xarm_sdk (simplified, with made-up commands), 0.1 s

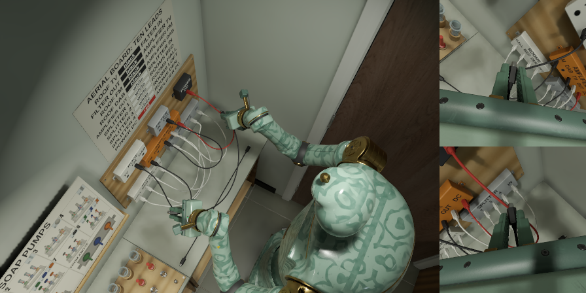R 532 -255 341, 69 -17 -70, -43 -88 -22, 14. L 504 155 346, 76 4 -64, 40 -81 42, 14. Base. Camera 191 357 1593, 22 -36 -91, -87 -49 -2
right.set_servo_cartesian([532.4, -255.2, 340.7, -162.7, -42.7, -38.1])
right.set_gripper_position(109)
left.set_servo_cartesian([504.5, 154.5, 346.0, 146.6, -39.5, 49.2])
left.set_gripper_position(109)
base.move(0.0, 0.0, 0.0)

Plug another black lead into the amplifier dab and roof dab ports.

right.set_servo_cartesian([554.6, -230.3, 379.0, -162.0, -43.4, -32.1])
right.set_gripper_position(2)
left.set_servo_cartesian([525.8, 151.4, 384.3, 146.1, -40.6, 42.9])
left.set_gripper_position(2)
base.move(0.3, 0.0, 0.0)
